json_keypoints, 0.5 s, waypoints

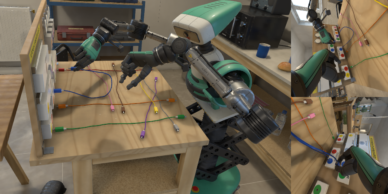R 709 38 139, 73 -8 -68, 10 99 -1, 1, tips 15 36 124, 16 59 125, 6 45 63, -10 42 56, -22 42 51. L 551 266 179, 66 24 -71, -35 94 0, 18, tips 16 -24 125, 15 -70 125, 6 -43 74, -10 -40 66, -21 -39 60. Base. Camera 715 1016 569, -26 -83 -50, -96 25 9
{"right": {"points": [621.0, 47.9, 219.9, 707.6, 27.9, 138.6, 709.8, 48.6, 138.5], "thumb": [15.2, 36.2, 124.1], "index": [16.3, 58.7, 125.4], "middle": [6.4, 45.2, 63.1], "ring": [-10.1, 42.5, 56.2], "little": [-21.9, 42.0, 51.2]}, "left": {"points": [471.4, 237.5, 264.6, 544.1, 284.3, 179.2, 557.3, 248.7, 179.3], "thumb": [15.6, -23.7, 124.6], "index": [15.2, -70.0, 125.3], "middle": [6.1, -43.5, 73.9], "ring": [-10.0, -40.5, 65.7], "little": [-21.1, -38.8, 60.1]}, "base": [0.0, 0.0, 0.000]}

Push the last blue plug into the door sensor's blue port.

{"right": {"points": [660.0, 72.9, 231.0, 748.8, 63.7, 150.2, 748.7, 83.7, 150.3], "thumb": [17.1, 52.0, 118.5], "index": [18.6, 41.7, 118.4], "middle": [6.4, 45.3, 63.1], "ring": [-10.2, 42.4, 56.2], "little": [-21.5, 41.7, 51.4]}, "left": {"points": [471.2, 237.3, 265.0, 543.9, 284.1, 179.6, 557.1, 248.4, 179.8], "thumb": [15.5, -23.8, 124.6], "index": [15.0, -69.7, 125.3], "middle": [6.6, -42.8, 73.3], "ring": [-10.0, -40.6, 65.7], "little": [-20.9, -38.7, 60.1]}}
